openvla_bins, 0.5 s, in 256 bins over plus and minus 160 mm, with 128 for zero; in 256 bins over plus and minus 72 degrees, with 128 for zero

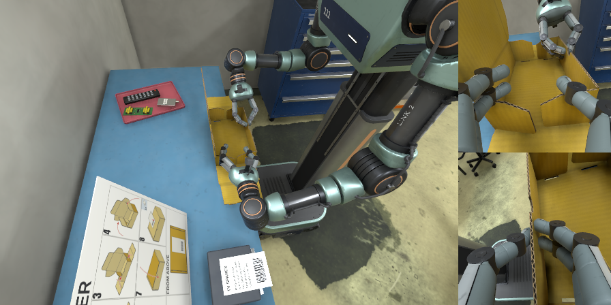R 68 -115 839, 21 97 9, -98 21 6, 0, tips 0 -7 144, 12 6 146, -12 10 146. L 25 -7 732, -18 -71 69, 97 1 26, 54, tips 0 35 146, 12 -37 146, -12 -36 147. Base. Camera 662, 6 -59 -81

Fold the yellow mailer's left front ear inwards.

128 128 128 128 128 128 23 128 112 133 128 140 130 128 143 132 128 128 128 128 128 128 135 128 131 127 128 128 128 128 128 128 128 128 128
